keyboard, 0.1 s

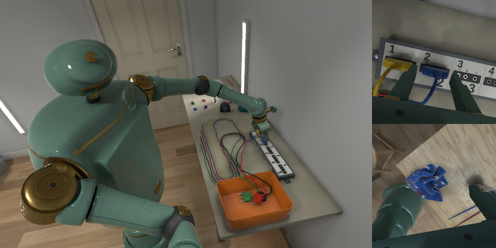R -62 632 22, 0 100 0, -24 0 -97, 110. L 320 769 864, 25 97 4, 14 0 -99, 54. Base. Camera 839, -8 59 80, 99 14 0

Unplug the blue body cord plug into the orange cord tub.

L> f10
